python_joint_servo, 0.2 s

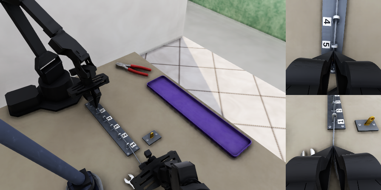R joints 67 18 121 86 18 71, 183 -14 17, -5 67 -74, 99 12 4, 1. L joints 58 -22 154 5 40 151, 153 296 29, 3 -16 -99, -99 -12 -1, 1. Camera -9 -328 671, 37 62 -69, 86 -52 0
right.servo_j([1.176, 0.315, 2.116, 1.492, 0.312, 1.238])
right.gripper.move(0.001)
left.servo_j([1.017, -0.392, 2.683, 0.095, 0.698, 2.643])
left.gripper.move(0.001)

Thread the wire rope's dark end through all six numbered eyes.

right.servo_j([1.176, 0.318, 2.109, 1.479, 0.312, 1.253])
right.gripper.move(0.000)
left.servo_j([1.016, -0.400, 2.686, 0.094, 0.704, 2.643])
left.gripper.move(0.000)
